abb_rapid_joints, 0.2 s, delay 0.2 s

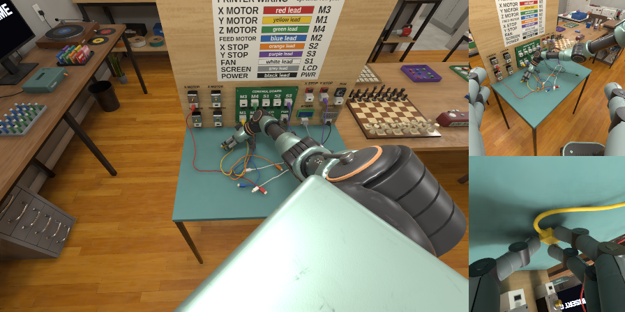R joints 27 33 39 73 -59 -146, 604 -468 20, 53 38 -76, -28 92 27, 11, tips 0 -16 145, 12 16 146, -12 8 147. L joints -15 146 117 45 66 147, 430 127 554, 0 -96 -29, -100 0 0, 126, tips 0 75 145, 12 -74 147, -12 -74 147. Torso joints 791. Base. Camera 108 -52 746, 45 -42 -78, -68 -73 0
T_ROB_R: MoveAbsJ [27.4,33.0,38.9,72.6,-58.9,-145.9], vmax, fine, tool0;
T_ROB_R: g_MoveTo 10.7;
T_ROB_R: Set_thumb [0.0,-15.9,144.7];
T_ROB_R: Set_index [11.5,15.8,146.5];
T_ROB_R: Set_middle [-11.5,7.9,147.2];
T_ROB_L: MoveAbsJ [-14.7,146.2,116.8,44.5,65.8,147.5], vmax, fine, tool0;
T_ROB_L: g_MoveTo 126.1;
T_ROB_L: Set_thumb [0.0,75.1,145.5];
T_ROB_L: Set_index [11.5,-74.1,146.5];
T_ROB_L: Set_middle [-11.5,-74.1,146.5];
Set_torso [791.1];
Set_base [0.0,0.0,0.0];

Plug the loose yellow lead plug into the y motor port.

T_ROB_R: MoveAbsJ [27.4,33.0,38.7,72.6,-58.9,-145.9], vmax, fine, tool0;
T_ROB_R: g_MoveTo 0.0;
T_ROB_R: Set_thumb [0.0,8.8,132.4];
T_ROB_R: Set_index [11.5,-5.7,137.3];
T_ROB_R: Set_middle [-11.5,-11.1,136.8];
Set_base [0.0,0.1,0.0];
